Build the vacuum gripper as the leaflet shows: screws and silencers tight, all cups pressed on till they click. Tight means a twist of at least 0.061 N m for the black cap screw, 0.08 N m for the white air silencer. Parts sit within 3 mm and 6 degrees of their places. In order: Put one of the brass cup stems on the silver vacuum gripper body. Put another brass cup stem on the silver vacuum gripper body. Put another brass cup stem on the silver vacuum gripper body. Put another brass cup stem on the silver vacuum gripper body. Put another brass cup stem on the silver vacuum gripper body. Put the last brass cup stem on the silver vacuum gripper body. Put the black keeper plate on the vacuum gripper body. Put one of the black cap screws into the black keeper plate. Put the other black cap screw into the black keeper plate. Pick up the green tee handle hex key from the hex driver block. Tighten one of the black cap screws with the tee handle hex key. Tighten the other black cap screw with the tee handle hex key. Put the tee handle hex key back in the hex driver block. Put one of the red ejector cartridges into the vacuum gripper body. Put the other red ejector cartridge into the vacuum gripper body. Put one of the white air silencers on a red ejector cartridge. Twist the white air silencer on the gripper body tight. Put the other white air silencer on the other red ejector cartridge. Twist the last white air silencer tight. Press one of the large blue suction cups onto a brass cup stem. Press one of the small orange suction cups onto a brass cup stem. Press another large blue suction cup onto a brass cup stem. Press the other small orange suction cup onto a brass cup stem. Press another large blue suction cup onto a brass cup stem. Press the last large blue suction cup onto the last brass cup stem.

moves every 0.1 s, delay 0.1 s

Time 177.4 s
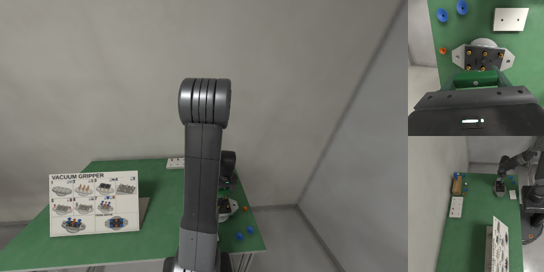C529 R522653370500600500402500483075e498519322

hold
hold
R500501499
R500498499500497501500
R499498499500479501500
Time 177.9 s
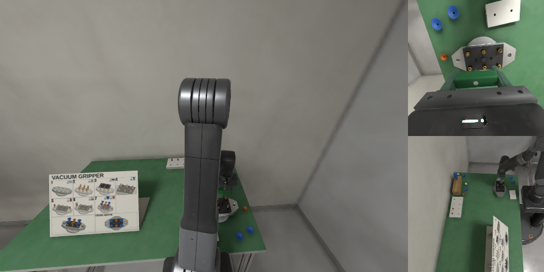C529 R522653370500600500400500493075e497519322

R499498500500459500500
R499498499500449500500
R499498499500447500500
R499498499500447500500
R499498499500448500500
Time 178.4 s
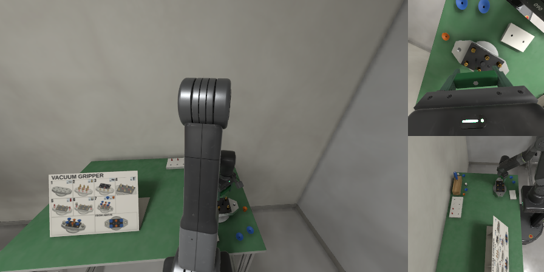C529 R522653370500600500429500429075e497518322

R500499499500448501500
R500500499500447501500
R499500499500447500500
R499500500500447499500
R499499500500447500500
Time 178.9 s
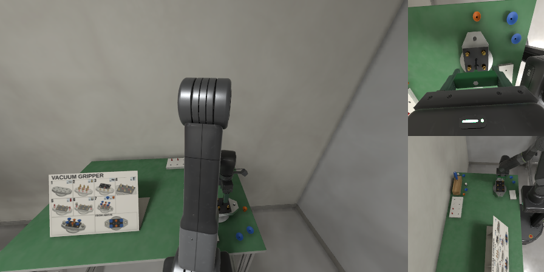C529 R522652370500600500520500402075e497518321

R500499499500447500500
R500500499500448500500
R500500499500448500500
R500499500500447500500
R500499500500447500500
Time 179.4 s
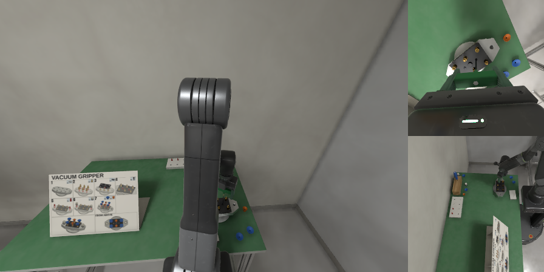C529 R522652370500600500593500463075e497518322

R499499500500447500500
R499500499501447500500
R500500499501447500500
R500500500500448500500
R500499500500448500500
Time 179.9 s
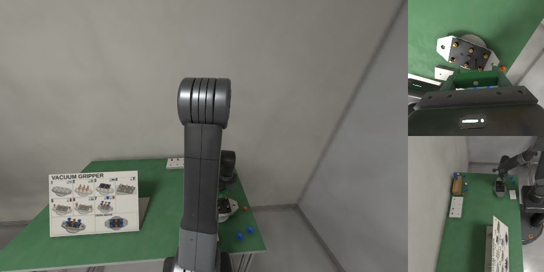C529 R522652370500600500581500558075e497518321

R499499500501447500500
R499499499501447500500
R499500500500447500500
R500500500500447501500
R500500500500447501500
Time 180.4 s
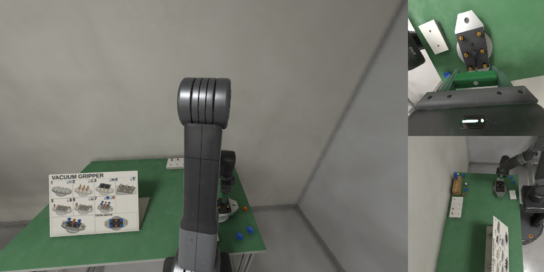C529 R522652370501600500495500600075e497518322

R499499500501448500500
R499500500501451500500
R499504499500469500500
R499507499500493500500
R499507499500521500500
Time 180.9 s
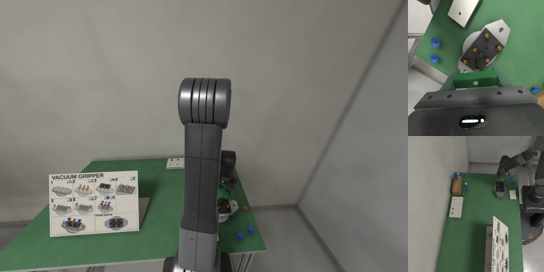C529 R522653370500600500421500562075e497519322

R499507499500542501500
R500507499500552501500
R499508499500554501500
R499509500500554500500
R499509500500554500500
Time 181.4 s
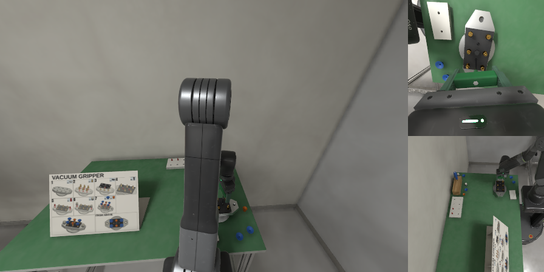C529 R522653370500600500480500598075e498519323

R499510500500554501500
R499511500500554501500
R499511500500554500500
R499512500500555500500
R499513500501555501500
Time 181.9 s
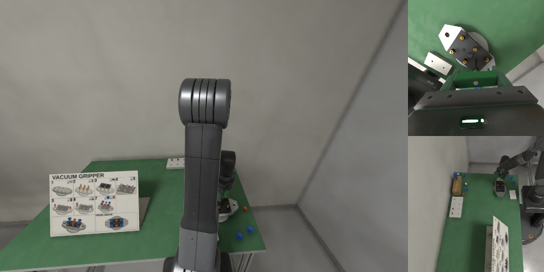C529 R522653370500600500570500571075e498519323

R499513500501555501500
R499514500500555501500
R500514500500554501500
R500514500500554501500
R499514500500555501500
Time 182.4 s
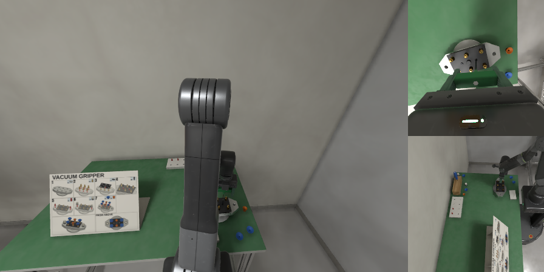C529 R522653370500600501598500480075e498519323

R499514500500555500500
R499514500500555501500
R499514500500555501500
R500514500500555501500
R500514500500555501500
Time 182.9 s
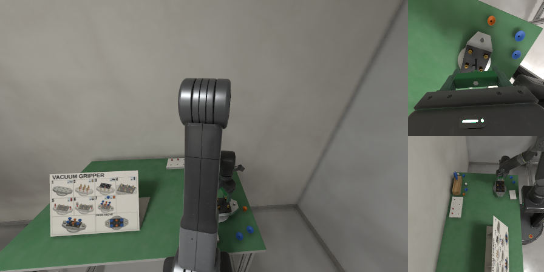C529 R522653371501600501536500407075e498519323

R500514500500555501500
R499514500500555501500
R499514500500555501500
R499514500501555501500
R500514500501555501500
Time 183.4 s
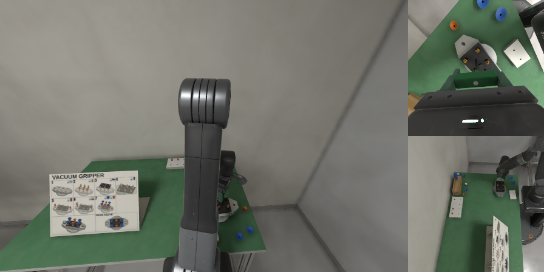C529 R522653371501600500442500419075e498519323

R500514500500555501500
R500514500500551501500
R499514500500533500500
hold
hold
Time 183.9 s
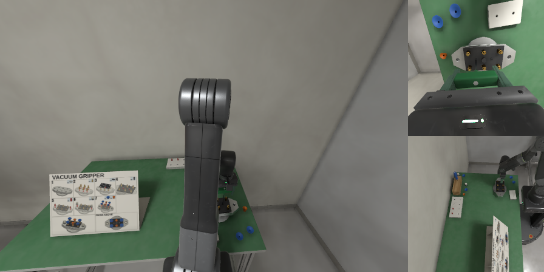C529 R522653371500600500400500491075e498519323

hold
R500507500
R500499500
R499488502501499501500
R498478507501496500500
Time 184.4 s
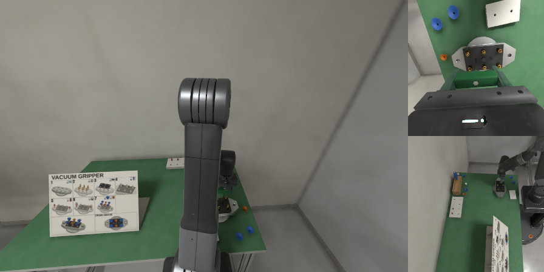C529 R522652370500600499400500493075e497519322

R494478522500489500500
R490485539500483500500
R487493554500478500500
R485496561500475500500
R484498563500473500500
